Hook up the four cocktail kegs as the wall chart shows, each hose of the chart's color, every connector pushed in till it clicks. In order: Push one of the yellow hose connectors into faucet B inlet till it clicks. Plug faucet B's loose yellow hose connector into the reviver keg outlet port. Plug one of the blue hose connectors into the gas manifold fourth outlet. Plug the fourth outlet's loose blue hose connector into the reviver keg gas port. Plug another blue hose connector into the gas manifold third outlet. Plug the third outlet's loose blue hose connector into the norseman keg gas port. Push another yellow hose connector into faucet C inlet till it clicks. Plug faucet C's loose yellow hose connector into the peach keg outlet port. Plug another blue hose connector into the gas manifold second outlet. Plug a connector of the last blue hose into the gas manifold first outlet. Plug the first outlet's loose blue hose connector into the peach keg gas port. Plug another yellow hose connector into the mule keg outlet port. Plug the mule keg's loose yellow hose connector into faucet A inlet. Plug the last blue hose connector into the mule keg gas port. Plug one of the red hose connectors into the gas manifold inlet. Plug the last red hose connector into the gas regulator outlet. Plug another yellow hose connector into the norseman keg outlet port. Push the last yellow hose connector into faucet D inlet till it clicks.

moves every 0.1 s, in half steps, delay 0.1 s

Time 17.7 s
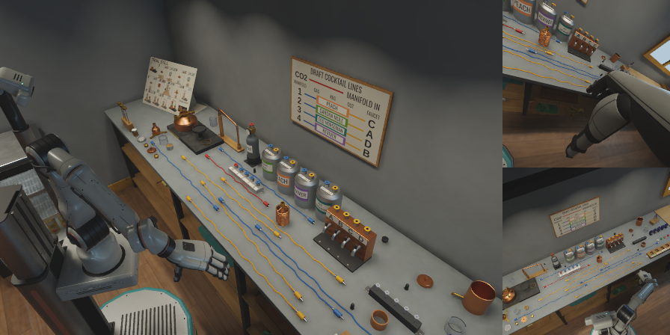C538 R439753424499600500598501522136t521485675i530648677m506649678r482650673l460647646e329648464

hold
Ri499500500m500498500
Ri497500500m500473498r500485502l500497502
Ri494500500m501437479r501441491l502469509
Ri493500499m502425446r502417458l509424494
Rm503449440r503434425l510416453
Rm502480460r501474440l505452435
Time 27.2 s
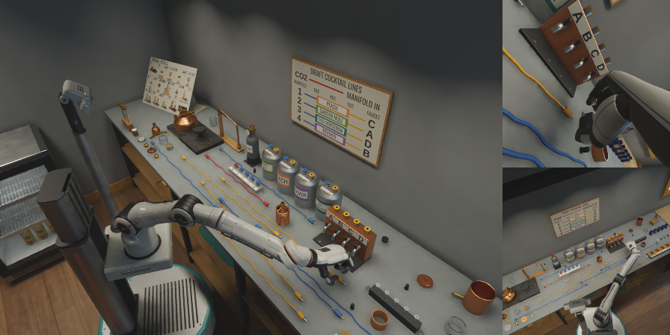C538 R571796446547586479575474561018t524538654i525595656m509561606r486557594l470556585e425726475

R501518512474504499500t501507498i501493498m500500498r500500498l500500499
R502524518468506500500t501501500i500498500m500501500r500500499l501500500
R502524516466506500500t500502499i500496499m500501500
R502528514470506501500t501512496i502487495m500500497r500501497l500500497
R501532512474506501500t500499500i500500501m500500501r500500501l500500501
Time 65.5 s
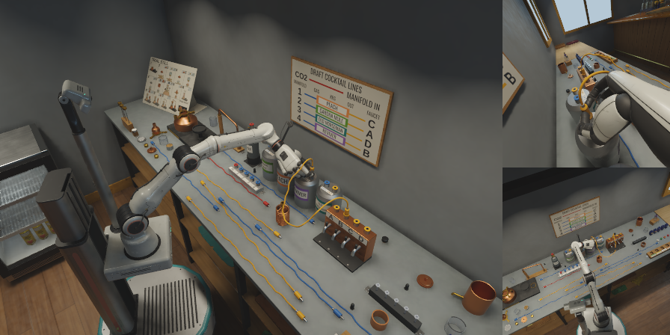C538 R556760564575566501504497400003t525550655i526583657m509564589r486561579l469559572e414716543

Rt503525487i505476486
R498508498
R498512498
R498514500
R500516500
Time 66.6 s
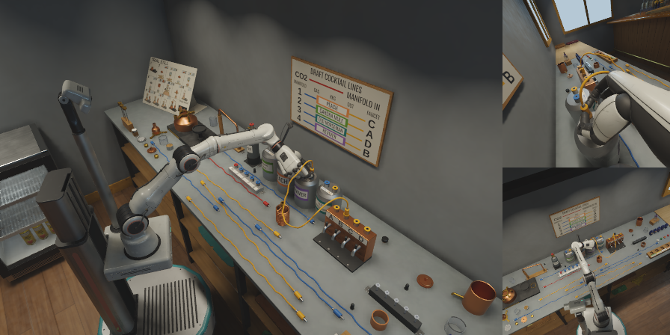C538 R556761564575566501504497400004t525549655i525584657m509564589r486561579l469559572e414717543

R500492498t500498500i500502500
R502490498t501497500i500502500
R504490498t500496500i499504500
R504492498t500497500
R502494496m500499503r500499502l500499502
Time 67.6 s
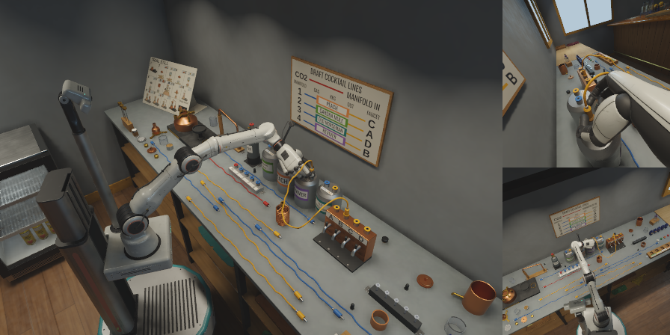C538 R557759564575566500504495400011t524544655i525590657m509563600r486558586l469556578e415718543

hold
Rt500504500i501494500m500500502l500501503
Rt500498500i500497499
Rt501510495i502488494m500500498r500500498l500501498
Rt503523488i505476486m500500495r500500496l501500496
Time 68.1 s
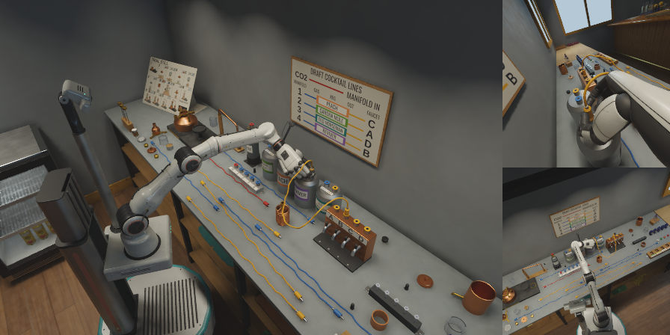C538 R557759564575566500504495400005t524547655i525584657m509562605r486557594l470556584e415718543

Rt505532482i507470480r500500496l501501496
R498496498m500500495r500500496l501501496
Rm500500496r500500496l501501496
Ri506471480m500500496r500500496
Rm500500496r500501496l500501497
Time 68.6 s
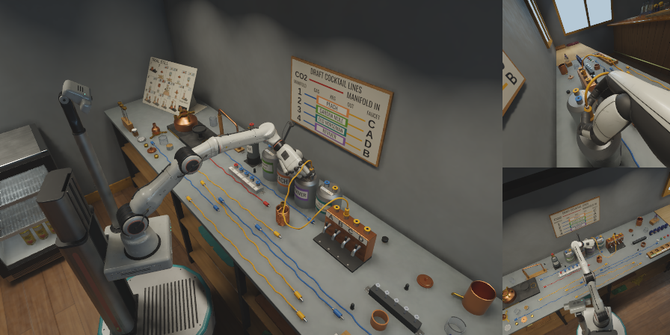C538 R557759564575566500504495400000t525550653i526582656m509562597r486557587l470557578e415718544

Rt504530483m500500496r500501496l500501497
Ri506470480m500500496r499501496l500501497
Rm500501496r499501497l500501497
R496500498
R498510498t505530483m500502498r500502498
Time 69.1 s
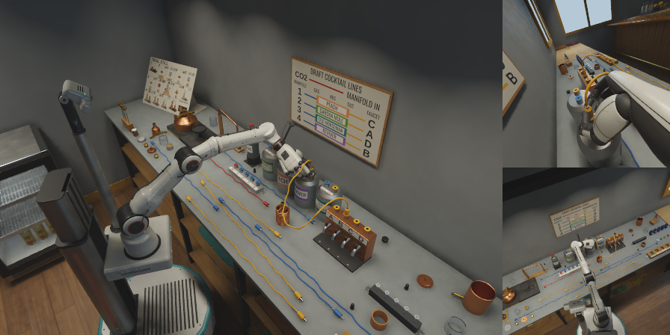C538 R557759564575566500504495400000t524550653i526582656m509563590r486558581l469559573e415718544

R498518500
R498528500498500500500
R498538502r499502499
R498546504
R497548506
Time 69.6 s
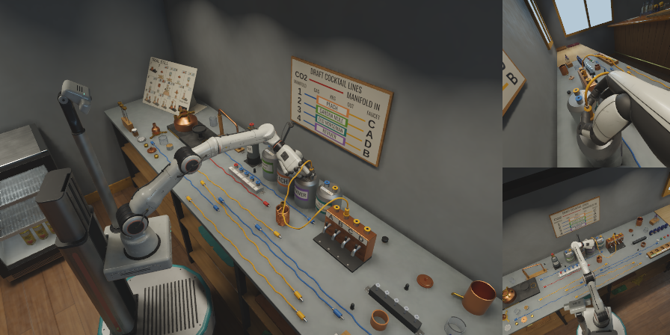C538 R557760564576565500504495400001t526551652i526582655m509564589r486561580l469559572e415719544

hold
hold
R494536503
R494526499
R492508497
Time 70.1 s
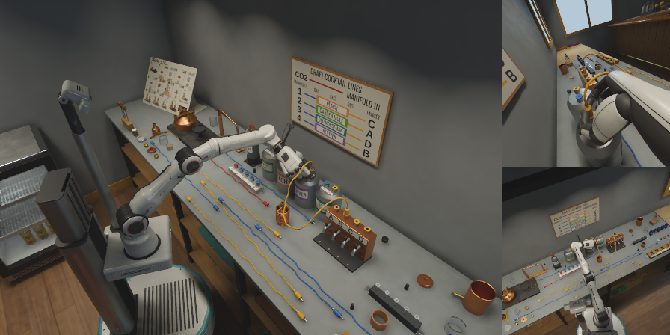C538 R558762565576566500505494400001t527551652i526582655m509564589r485561580l469559572e416720544

R492500497
R494502497
hold
hold
R496500498l500501500
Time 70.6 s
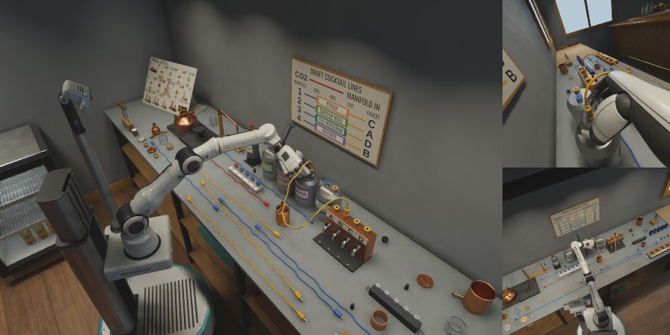C538 R557761565575566500504494400001t527551653i526582656m509564589r485561580l469559572e416719544

R498498500t501522489i504478486m500499503r500499502l501499502
R498498500t499505498i501495496m500499508r501496505l502496504
Rt498490503i498510500m500496512r500499508l501497510
R490494497t498487503i498512500m500498511r500498511l500499506
R484494498t498487503i498512500m500500504l500500504
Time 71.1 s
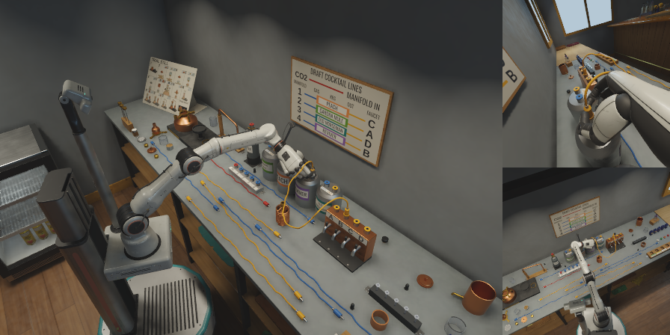C538 R558761565575566499504495400007t525546655i525588656m509561600r486559587l470556580e416719544

R474492499t499495499i499505500m500501504l501500502
R462492498t500500498i499500500r500500502l501500502
R441486493l500500503
R430486486l500500502
R448490488
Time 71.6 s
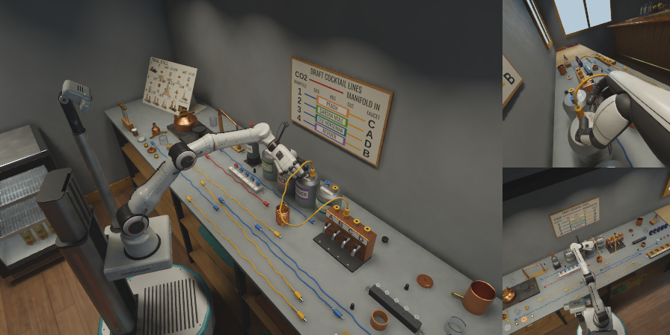C538 R547759564576565500505494400019t524538654i524595656m509561605r486557594l469556584e405706540

hold
hold
hold
hold
hold
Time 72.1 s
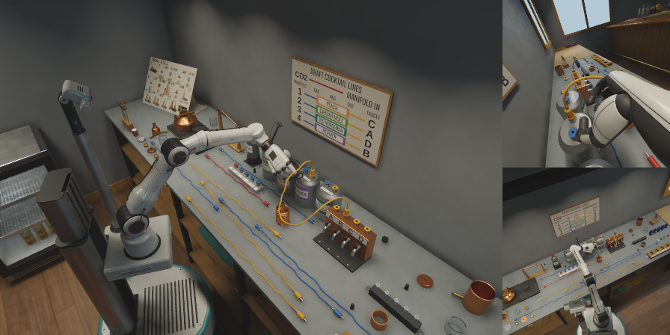C538 R543758563575566500504494400019t524538654i524595656m509561605r486557594l469556584e404704540

hold
hold
hold
hold
hold
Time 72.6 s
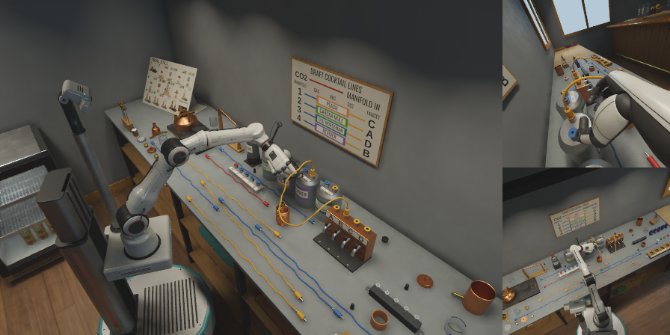C538 R543758563575566500504494400019t524538654i524595656m509561605r486557594l469556584e404704540

hold
hold
hold
hold
hold
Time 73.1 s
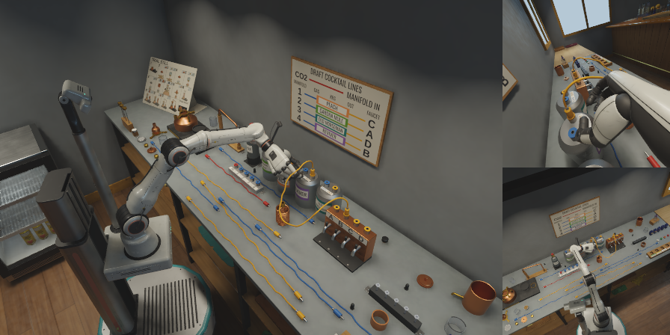C538 R543758563575566500504494400019t524538654i524595656m509561605r486557594l469556584e404704540

hold
hold
hold
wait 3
R494496499
R480484498500498500500
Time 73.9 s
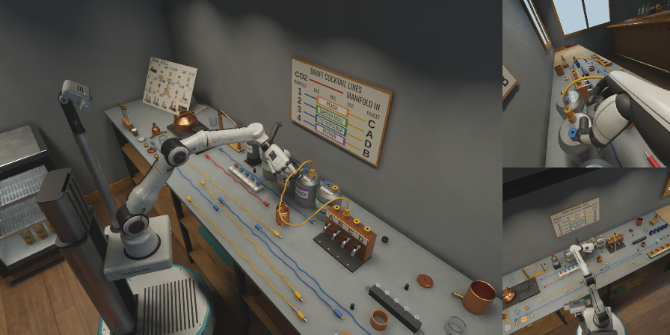C538 R543758563575566500504494400019t524538654i524595656m509561605r486557594l469556584e404704540

R460470499496496502500
R441458499491490505500
R428452500487484510500
R420448501483480512500
R418448501479476512500
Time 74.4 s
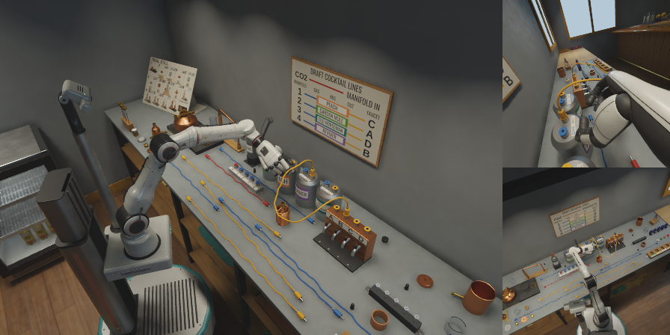C538 R529749564572569501514487402018t524538654i524595656m509561605r486557594l469556584e389691533

R420454503477474513500
R424458503477474515500
R426460504477474515500
R428464504477476513500
R430468506479476512500
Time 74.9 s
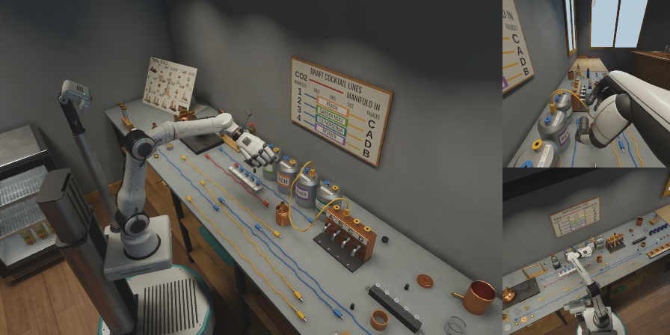C538 R507738565563578503540470413018t524538654i524595656m509561605r486557594l469556584e371682522

R434472505479474514500
R434474505477474515500
R436478507477474513500
R437484509479472512500
R441490509479474512500
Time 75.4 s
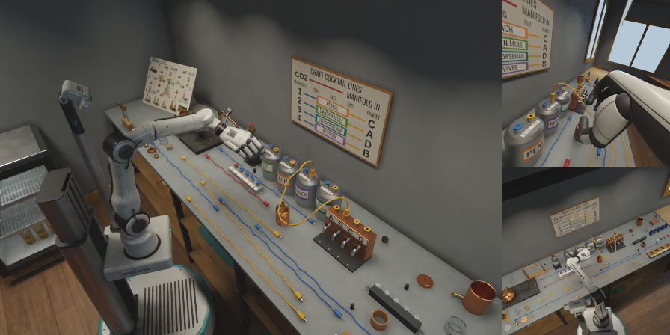C538 R489731567554584500563460434018t524538654i524595656m509561605r486557594l469556584e357678511

R443496510479474512500
R445504514479474512500
R449514516479472514500
R452522518481472514500
R456534517481472512500
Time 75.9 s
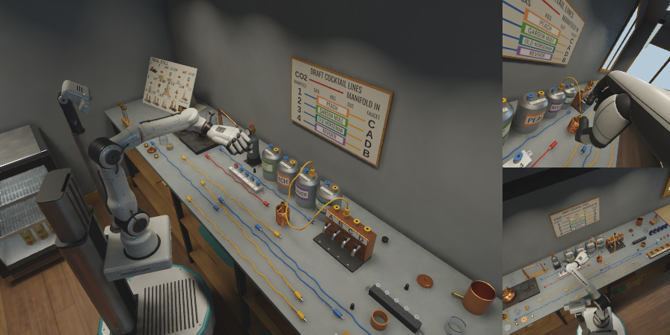C538 R473733571544589494582457462018t524538654i524595656m509561605r486557594l469556584e349678503

R458546519479472512500
R464556520481472512500
R468562522481472512500
R470568519481472512500
R472570517481472512500
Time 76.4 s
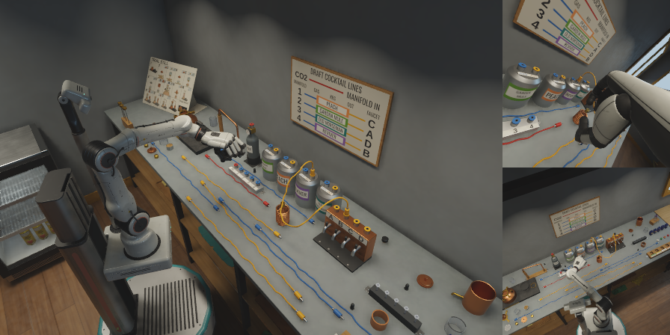C538 R462748576537592487592462493018t524538654i524595656m509561605r486557594l469556584e348678500

R473562513481472512500
R471558511481472514500
R471550507483472512500
R468546506481472512500
R464540504481474512500
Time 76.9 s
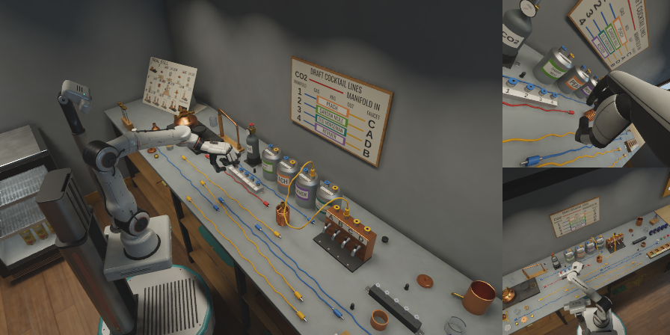C538 R454764579532592478593474525018t524538654i524595656m509561605r486557594l469556584e348678500

R462538504481474514500
R458532505481472514500
R456526505481474512500
R455520507483478510500
R458516507487482510500
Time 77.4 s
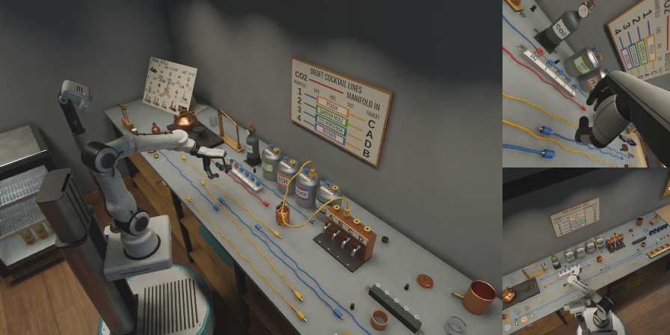C538 R443773581529590468586491551018t524538654i524595656m509561605r486557594l469556584e347678498

R464510504489486509500
R470508503493488507500
R484502502496494504500
hold
hold
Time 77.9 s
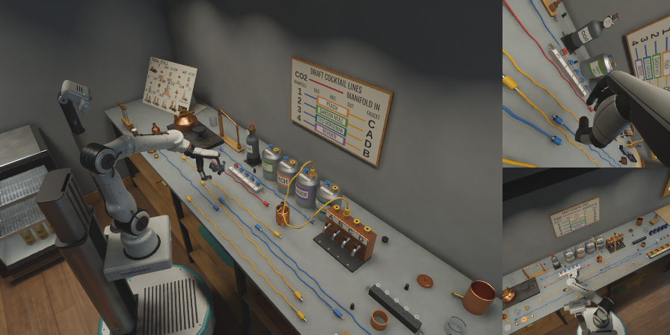C538 R435776582528589463580500560018t524538654i524595656m509561605r486557594l469556584e347678497

hold
hold
hold
R502500498
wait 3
B499496500
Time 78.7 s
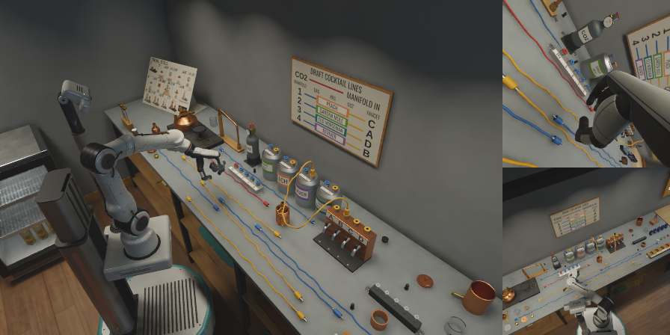C538 R435776582527589464580500560018t524538654i524595656m509561605r486557594l469556584e347678497

B496484500
B493468500
B491458500
R500498496 B491456500
B492465500
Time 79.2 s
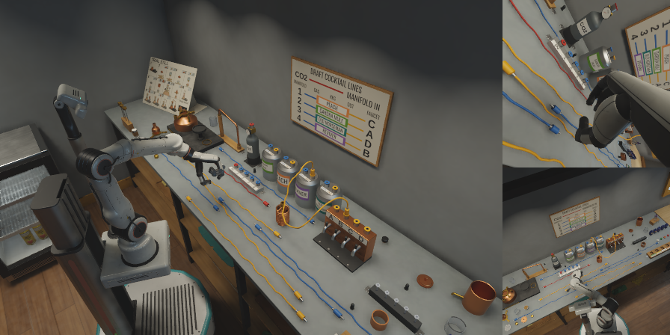C538 R436776567527589463580500560018t524538654i524595656m509561605r486557594l469556584e347678480

B495480500
hold
hold
hold
hold
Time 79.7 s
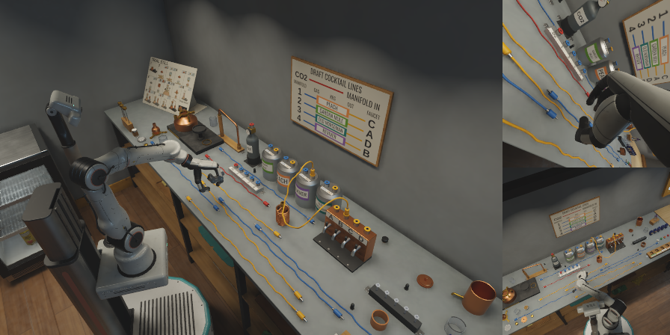C538 R435776560527589464580500560018t524538654i524595656m509561605r486557594l469556584e347678475

hold
R500516496
R500536496
R500552496
R500556496
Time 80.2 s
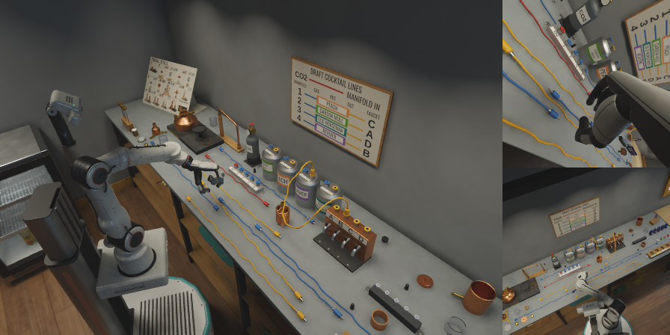C538 R435781560527589463580500560018t524538654i524595656m509561605r486557594l469556584e348678478

R500556496
R500552498
R500542498
R500530498
R500516498
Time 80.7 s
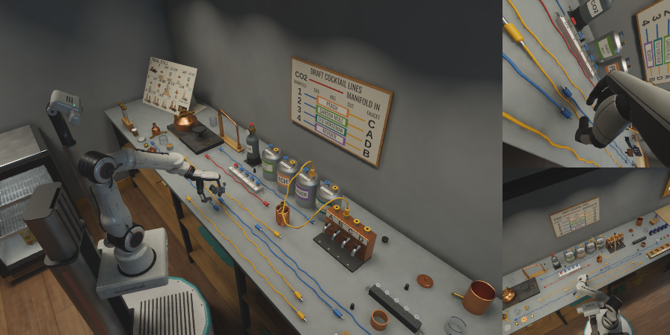C538 R435795559527589463580500559018t524538654i524595656m509561605r486557594l469556584e352678484

hold
hold
hold
hold
R498514496491504491500t500502500i500497500
R498530496480510480500i500497499r500500499
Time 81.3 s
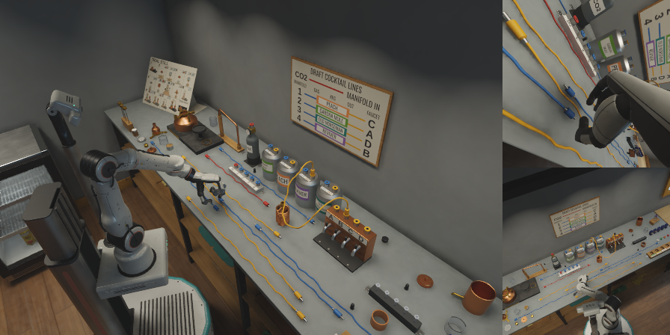C538 R435796559528589463581500559018t524538654i524595656m509561605r486557594l469556584e353678487

R498538498477512476500t501513496i502488495m500501497r500500497l501500498
R498540498477510478500t500503500i500498500m500501500r499500500l501500500
R498540496484506486500t500507498i501492498m500500499r500500499l501500499
R498538496491504491500t499495502i499504502m499500502r500500501l500500501
R491522491t500497502i499503502
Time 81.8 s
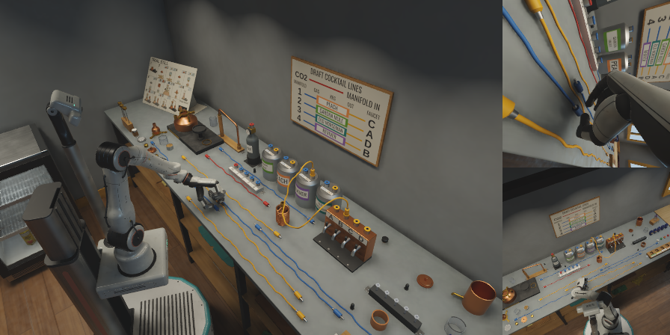C538 R435806557538575446585495553005t524547653i525585654m509562604r486557593l470556584e360681506

R485510488t500496502r500500501
R487506487
R491508491
R498510498
R502514500
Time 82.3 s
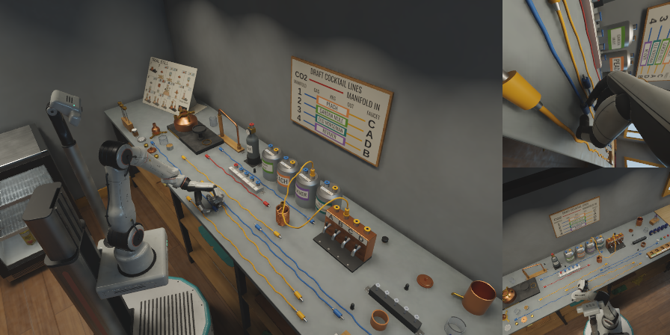C538 R433809555539574445585495553012t524543655i525590657m508562605r486557594l470556584e360681507

R502510500
hold
Rt504501501
hold
Rt504505501i501497500
Rt503505501i501495500
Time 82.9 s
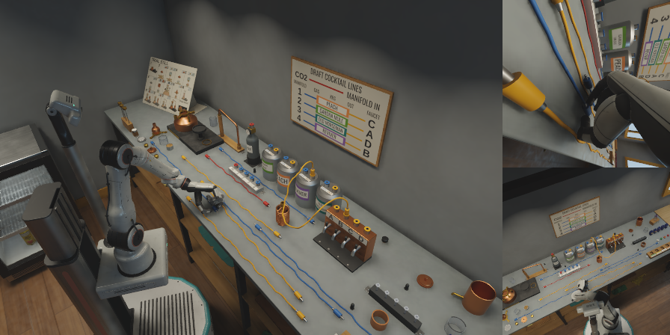C538 R433810556538574445585495552012t522543654i525590657m508562605r486557594l470556584e360681507

R502504498
R500502498i500495500
R498500496t502502501i501494500
Rt502502500
Rt502503500i501494499
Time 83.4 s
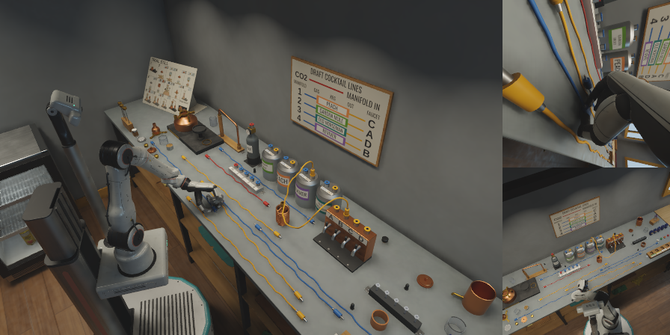C538 R433810556539574445585495553005t523548655i526585658m508562605r486557594l470556584e360681507

Rt502507496i501491495m500500498r500500498l501500499
Rt503516492i503483490m501500495r500500496l501500496
R500502498t504523488i505478486r500500496
Rm500500495r500500496l501501496
R502498498t504524488i505477486m500500496r500500496l501501496
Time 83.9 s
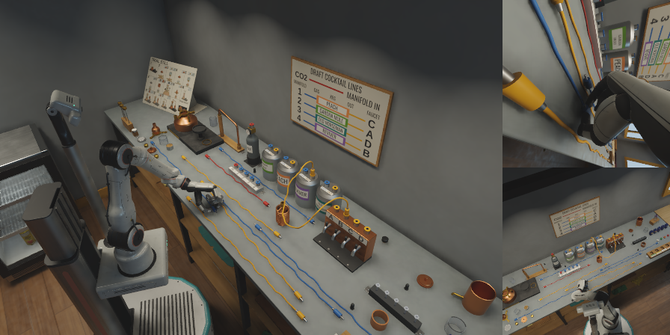C538 R432810556539574445585495552002t523549654i525583656m509562600r486557589l470556580e360681507

R507482491m500500496r500501496
R514462482t504522489i505478488m500500496r500501496l500501497
R520452478t503518492i504482491m500500496r500501496l500501497
R521452475t502514494i503486493m500500496r500501496l500501497
R528458467t502514493m500500496r499501496l500501497
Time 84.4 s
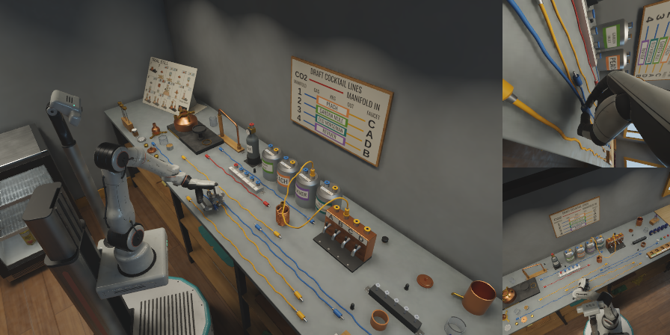C538 R436801552538574445585495553002t524549654i527583657m509562593r486558582l470558575e357679498

R537464458t502516492i501483491m500501496r499501497
R547470450t503519490i503481489r499502498l500501498
R549474448t503522489i504479488m500502499
R554476442t503524487i504477486r500502499
R556478439
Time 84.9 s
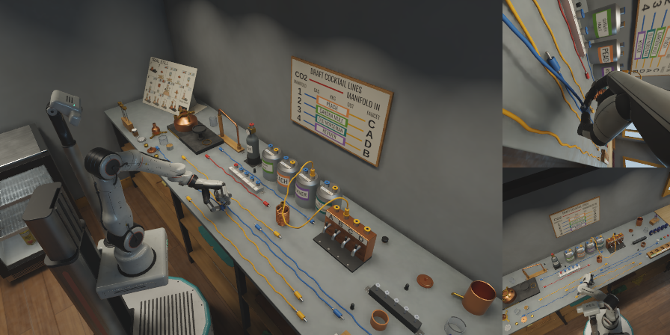C538 R449793539538574445585496552002t523550654i529583657m509564589r486560579l469559572e354678487

R559480437t505523488
R561482435
R565482430
R565482432
R565482430
